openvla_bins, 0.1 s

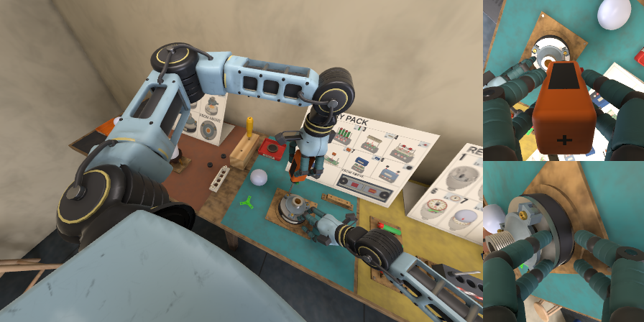R 231 212 571, -36 6 93, 42 90 10, 22, tips 18 -19 131, 19 19 131, -19 19 131, -19 -20 131. L 172 14 468, 2 64 77, -8 -76 64, 34, tips 19 26 130, 19 -25 130, -19 -24 130, -19 27 130. Base. Head 41 50. Camera 617, 0 -64 -77

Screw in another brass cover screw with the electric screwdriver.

128 128 128 128 128 128 46 128 128 128 128 128 128 128 128 128 128 128 128 128 130 130 128 128 128 43 128 128 128 128 128 128 128 128 128 128 128 128 128 128 128 128 128
